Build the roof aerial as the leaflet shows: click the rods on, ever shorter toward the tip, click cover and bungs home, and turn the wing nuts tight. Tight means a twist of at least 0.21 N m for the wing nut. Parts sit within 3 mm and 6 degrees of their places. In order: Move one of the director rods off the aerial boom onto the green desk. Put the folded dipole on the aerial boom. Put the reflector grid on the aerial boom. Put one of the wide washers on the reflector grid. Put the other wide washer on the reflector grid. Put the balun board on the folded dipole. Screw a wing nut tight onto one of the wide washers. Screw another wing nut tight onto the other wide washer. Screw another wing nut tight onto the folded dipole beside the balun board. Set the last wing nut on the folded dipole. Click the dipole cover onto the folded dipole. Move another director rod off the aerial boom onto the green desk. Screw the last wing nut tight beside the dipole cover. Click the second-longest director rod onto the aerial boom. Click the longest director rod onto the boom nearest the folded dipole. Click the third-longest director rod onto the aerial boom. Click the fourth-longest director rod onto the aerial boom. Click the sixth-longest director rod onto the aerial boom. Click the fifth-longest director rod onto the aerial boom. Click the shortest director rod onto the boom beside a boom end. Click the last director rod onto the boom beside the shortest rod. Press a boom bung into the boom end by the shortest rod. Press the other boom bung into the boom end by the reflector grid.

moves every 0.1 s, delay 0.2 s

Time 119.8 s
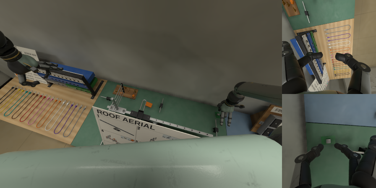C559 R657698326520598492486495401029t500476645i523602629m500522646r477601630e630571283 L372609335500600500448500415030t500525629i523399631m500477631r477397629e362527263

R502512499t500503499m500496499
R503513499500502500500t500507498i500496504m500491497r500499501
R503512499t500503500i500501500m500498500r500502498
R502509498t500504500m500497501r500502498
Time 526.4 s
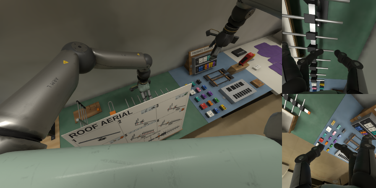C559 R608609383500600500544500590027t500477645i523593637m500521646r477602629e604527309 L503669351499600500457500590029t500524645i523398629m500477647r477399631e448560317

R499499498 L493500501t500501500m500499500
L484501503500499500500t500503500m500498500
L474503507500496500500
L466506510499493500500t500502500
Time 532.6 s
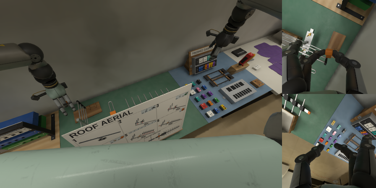C559 R609609383500600500544500590027t500477645i523593637m500521646r477602629e604527309 L385644317488598482436507576013t500516644i523422645m500486646r477423645e364538273

Re496502503 L502548461500508500500e492533484
L504548460500503500500e494532485
L506545462e496530486
L506538467e498525489
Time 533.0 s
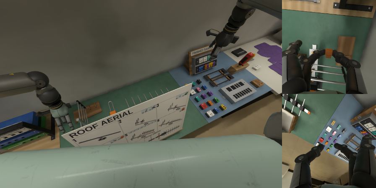C559 R609609383500600500544500590027t500477645i523593637m500521646r477602629e604527310 L385664300484598485457507590013t500516644i523422645m500486646r477423645e360550264

L505531473
L506523483
L506515491
L504507496t500473486i500501501m500542472
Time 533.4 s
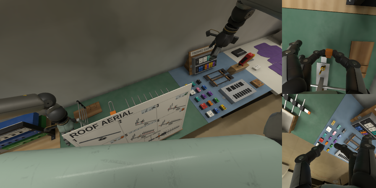C559 R609609383500600500544500590027t500477645i523593637m500521646r477602629e604528310 L387682286484598485458507590013t500516644i523422645m500486646r477423645e358561260

L502502498t500478490i500503502m500535479r500503501
Lt500484494i500504502m500528486r500505502
Lt500487495i500503501m500523489r500503501
Li500499500r500499500
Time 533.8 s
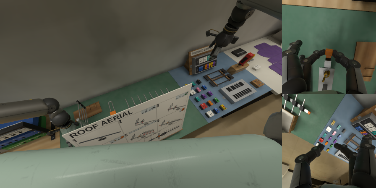C559 R609609383500600500544500590027t500477645i523593637m500521646r477602629e604528310 L388686284484598485458507590013t500516644i523423645m500485646r477423645e359563261

hold
hold
L501499499
hold
hold
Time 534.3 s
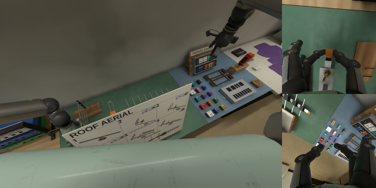C559 R609609383500600500544500590027t500477645i523593637m500521646r477602629e604528310 L389686284484598485458507590014t500517645i523423646m500485646r477424646e359563261

L500499499i500499499m500522490r500499500
hold
L501500500500501501500
L502500501
L503500501499501501500
L504500501
L505500501
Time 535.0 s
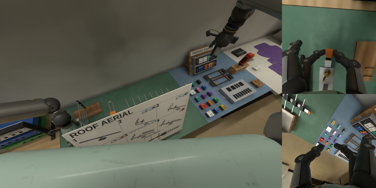C559 R609609383500600500544500590027t500477645i523593637m500521646r477602629e604528310 L389686284483597485458507591014t500517645i523422645m500485646r477422646e360564262

L505499501
L505499501
L506500502t500484493m500526487
L507500502t500481491m500530483
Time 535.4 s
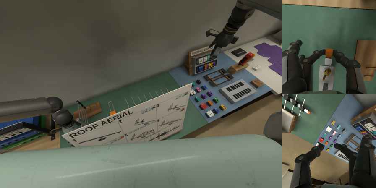C559 R609609383500600500544500590027t500477645i523593637m500521646r477602629e604528310 L390686285482597484459507591014t500517645i523422645m500485646r477423646e360564264

L508500502t500478489m500534480
L508500503t500475488m500537477
Lt500472485m500541472
Lt500470483m500544469
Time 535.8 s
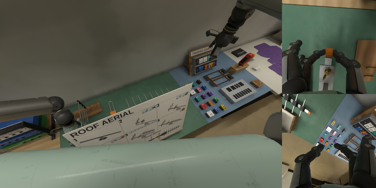C559 R609609383500600500544500590027t500477645i523593637m500521646r477602629e604528310 L391686285482597484459507591013t500517644i523422645m500486646r477423646e362565265

hold
hold
L505499501t500470483m500544468
L502499500
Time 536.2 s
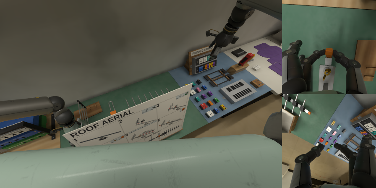C559 R609609383500600500544500590027t500477645i523593637m500521646r477602629e604528310 L391686285482597484459507591013t500516644i523422645m500486646r477423646e362565266

L500499499501501498500t500469483m500545467
L499498498501500497500
L499498498502500497500
L499498499t500474487i500501501m500540474r500501500
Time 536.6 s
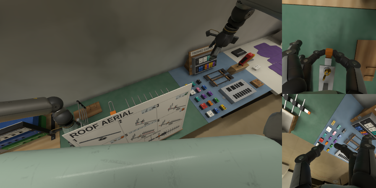C559 R609609383500600500544500590027t500477645i523593637m500521646r477602629e604528310 L390686285483597484459507591013t500516644i523422645m500486646r477423646e361564264

L501499499t500479491i500505502m500533481r500503501
L502499500500500499500t500485494m500525487r500503501
L504500501t500486495i500502501m500524489
L504500501t500484493i500498499m500526487r500499500
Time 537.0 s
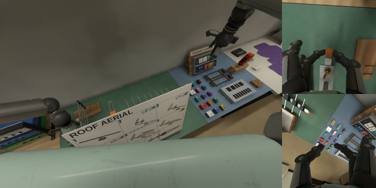C559 R609609383500600500544500590027t500477645i523593637m500521646r477602629e604528310 L390686285485598486459507591013t500516644i523423646m500486646r477424646e359563261

L504499501t500480491m500530483r500498499
L505499501t500477489i500497499m500534480
Lt500474487m500538476
Lt500472485m500541473r500499499
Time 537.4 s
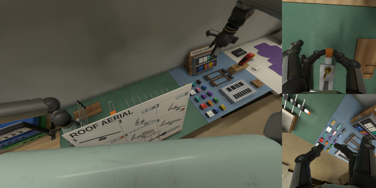C559 R609609383500600500544500590027t500477645i523593637m500521646r477602629e604528310 L391686285486598486459508591014t500517645i523425646m500486646r477424646e360563261

Lt500469483m500544469
Lt500470483
L504500501m500543469
L505500502
L507500502500500501500
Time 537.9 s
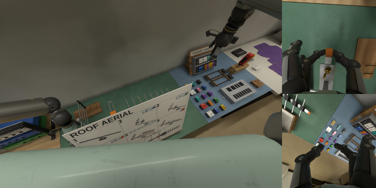C559 R609609383500600500544500590027t500477645i523593637m500521646r477602629e604528310 L391686285486598486459508591013t500517644i523422645m500486646r477423645e360564262

L509500503t500469483m500545468
L510500503500500501500
L510500503m500545467
L510500504
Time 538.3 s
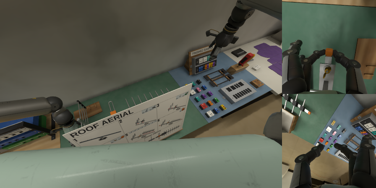C559 R609609383500600500544500590027t500477645i523593637m500521646r477602629e604528310 L392686286484598485459507591013t500516644i523422645m500486646r477423645e361564264

L509500503t500469482m500545468
hold
hold
L505500501
L503499500
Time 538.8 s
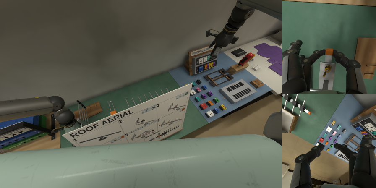C559 R609609383500600500544500590027t500477645i523593637m500521646r477602629e604528310 L393686286484597485459507591013t500516644i523422645m500486646r477423645e362565265

L501499499
L499499498
L498499498
Lt500471484m500543471
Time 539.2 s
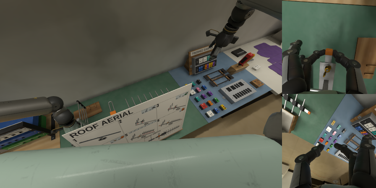C559 R609609383500600500544500590027t500477645i523593637m500521646r477602629e604528310 L392686285484598485459507591013t500516644i523422645m500486646r477423645e361564264

Lt500476488i500503501m500536478r500503501
L499499499t500479490m500532482r500502501
Lt500476488i500501500m500536478r500501501
Lt500472485m500541473r500499500
Lt500469482i500498499m500545468
Lt500468481m500546466r500499500
Lt500475487m500538477
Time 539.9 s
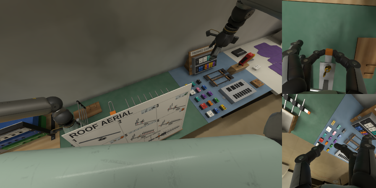C559 R609609383500600500544500590027t500477645i523593637m500521646r477602629e604528310 L392686285485598485459507591013t500516644i523424646m500486646r477424646e360564263

Lt500491497i500501500m500514495
L500499499t500501500m500500501r500501500
Lm500499500
Lt500501500
Lm500500499
L500499499t500502499m500498499
L501493500t500506500i500491496m500495500r500491496
L502486501t500507500i500484492m500494500r500486493
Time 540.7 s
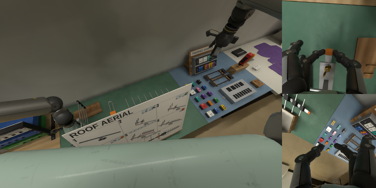C559 R609609383500600500544500590027t500477645i523593637m500521646r477602629e604528310 L392686286484598485459507591018t500519645i523425646m500483647r477424646e360564263

L500477506t500505500i500481489m500496500r500482490
L496469511t500502500i500484490r500484490
L492462517i500490493r500487491e497482498
L490458520500500500500t500502500i500493495m500497500r500492493
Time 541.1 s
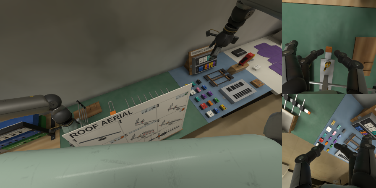C559 R609609383500600500544500590027t500477645i523593637m500521646r477602629e604528310 L392680287484598485459507591029t500524644i523411639m500478646r477412640e359562262

L490461520t500506500i500495496m500494500r500496496
L491467516t500509500i500496497m500491500r500497497
L493475512t500509500i500497498m500492500r500498498
L496483507m500494500
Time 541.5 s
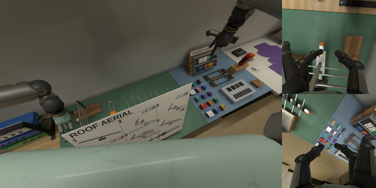C559 R609609383500600500544500590027t500477645i523593637m500521646r477602629e604528310 L388663295485598486459507591033t500526644i523400631m500475646r477401632e358555259

L498492503
hold
Li500499499r500495496
hold
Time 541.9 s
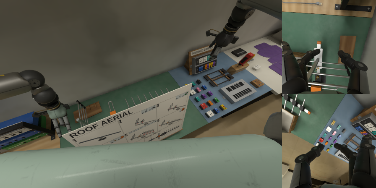C559 R609609383500600500544500590027t500477645i523593637m500521646r477602629e604527310 L386656299484598485459507591049t500534644i523398630m500468646r477402634e357552259

Lr500497497
Li500498498r500497497
Lr500497497
hold
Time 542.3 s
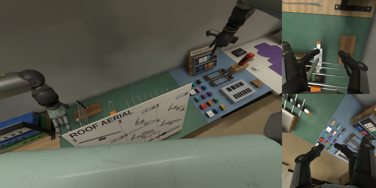C559 R609609383500600500544500590027t500477645i523593637m500521646r477602629e604527310 L386656299484598485459507591050t500535644i523399631m500467646r477400631e357552259

hold
hold
Lr500496496
hold
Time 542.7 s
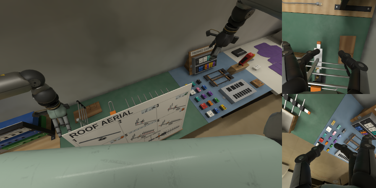C559 R609609383500600500544500590027t500477645i523593637m500521646r477602629e604527310 L386656299484598485459507591050t500535644i523399631m500467646r477400632e357552259

hold
hold
hold
hold
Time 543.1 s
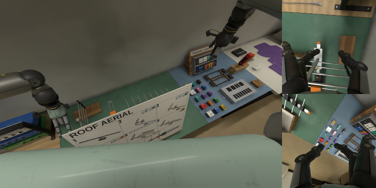C559 R609609383500600500544500590027t500477645i523593637m500521646r477602629e604527310 L386656299484598485459507591050t500535644i523399631m500467646r477400631e357552259

done
